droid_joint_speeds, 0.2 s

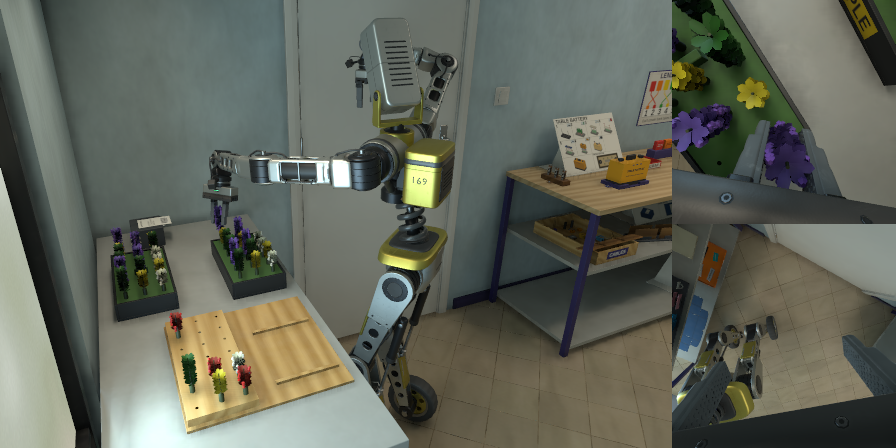R joints 10 129 18 104 -45 104 -158, 297 -358 475, 0 0 -100, 0 -100 0, 110. L joints 85 11 -96 40 80 -91 126, 597 187 139, -3 26 -97, 100 10 0, 28. Torso joints 456. Base. Camera -467 1410 839, 41 -81 -41, -89 -45 0

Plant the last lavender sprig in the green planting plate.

[0.00, 0.00, 0.00, 0.00, 0.00, 0.00, 0.00, 0.00, -0.04, -0.03, 0.00, -0.07, -0.02, 0.04, -0.03, 1.00, 0.000, 0.000, 0.000, 0.00]
